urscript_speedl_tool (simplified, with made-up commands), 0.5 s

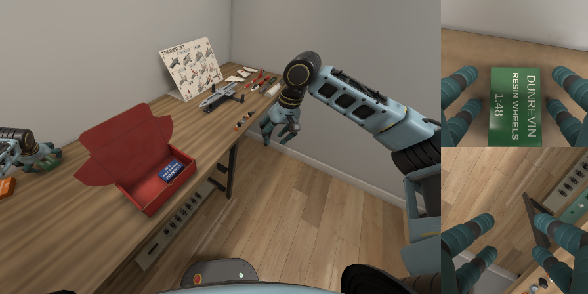R 186 356 363, -2 100 1, -100 -2 0, 35, tips 18 -26 131, 19 26 131, -19 26 131, -19 -26 131. L -737 494 369, -51 82 26, 45 1 89, 67, tips 19 42 131, 19 -41 131, -19 -42 131, -19 41 131. Base. Head -4 48. Camera 1340, 0 75 67, 100 0 0

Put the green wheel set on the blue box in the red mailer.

right: speedl(in_tool([0.000, 0.000, 0.000, 0.00, 0.00, 0.00]), a=5)
right: rq_move(174)
right: set_thumb([0.000, 0.000, 0.000])
right: set_index([0.000, 0.000, 0.000])
right: set_middle([0.000, 0.000, 0.000])
right: set_ring([0.000, 0.000, 0.000])
left: speedl(in_tool([0.000, 0.000, 0.000, 0.00, 0.00, 0.00]), a=5)
left: rq_move(156)
left: set_thumb([0.000, -0.028, -0.002])
left: set_index([0.000, 0.034, -0.002])
left: set_middle([0.000, 0.034, -0.002])
left: set_ring([0.000, -0.032, -0.002])
set_base([0.000, 0.000, 0.000])
set_head([0.00, 0.00])
